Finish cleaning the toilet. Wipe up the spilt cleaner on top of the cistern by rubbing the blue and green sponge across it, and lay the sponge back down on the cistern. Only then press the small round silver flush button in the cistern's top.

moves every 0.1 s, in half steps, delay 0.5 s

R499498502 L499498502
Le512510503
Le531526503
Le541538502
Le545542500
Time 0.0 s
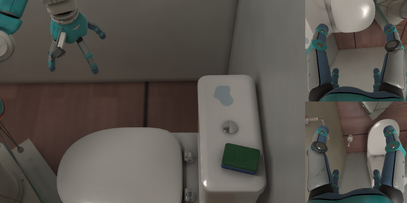C559 R388718322500600500577500564126t500427623i572500623m500572623r428500623e321676296 L443706412500600500422499437126t500573623i573500623m500427623r427500623e419669479

Lt500498500i498500500m500502500r502500500e544542497
L506502499498492499500t500495500i495500500m500505500r505500500
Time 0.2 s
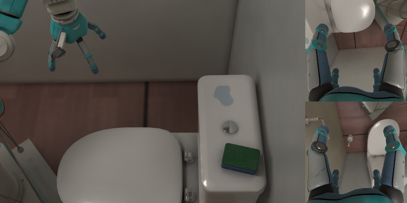C559 R388718322500600500577500564126t500427623i572500623m500572623r428500623e321676296 L443706412499600500422499437126t500573623i573500623m500427623r427500623e419669479

L514512497496482500500t500495500i495500500m500505500r505500500e502506504
L525522494494472499500t500496500i495500500m500505500r504500500e491498506
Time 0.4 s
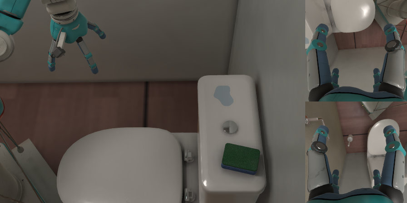C559 R388718322500600500577500564126t500427623i572500623m500572623r428500623e321676296 L443706412499600500422499437126t500573623i573500623m500427623r427500623e422671479

L534530491492466497500t500496500i496500500m500504500r504500500e492498505
L542538486492464497500i497500500m500503500e498498503
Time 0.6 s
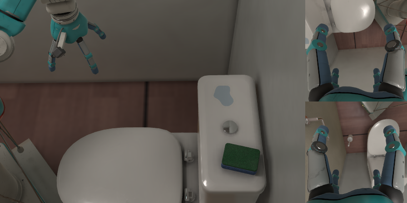C559 R388718322500600500577500564126t500427623i572500623m500572623r428500623e322676296 L443706412499600500422499437126t500573623i573500623m500427623r427500623e427676479

L547542485491464499500t500497501i494500501m500506501r506500501
L551544482491462499500t500502500i500500499m500500499r500500499
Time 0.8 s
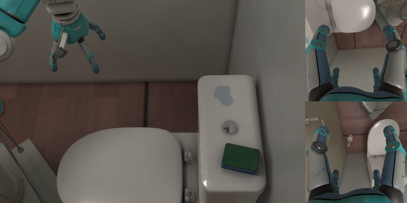C559 R388718322500600500577500564126t500427623i572500623m500572623r428500623e322676296 L444707412500600499425499434125t500569623i569500623m500431623r431500623e430679478

L552544481490462496500t500496501i493500501m500507501r507500501
L553542479490462496500t500501499i502500499m500498499r499500499
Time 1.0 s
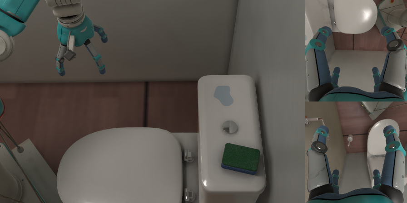C559 R388718322500600500577500564126t500427623i572500623m500572623r428500623e321676296 L446709411500600497430498428121t500567623i567500623m500433623r433500623e429678479

L553540479490464496500t500500499
L553540479491464499500t500501499
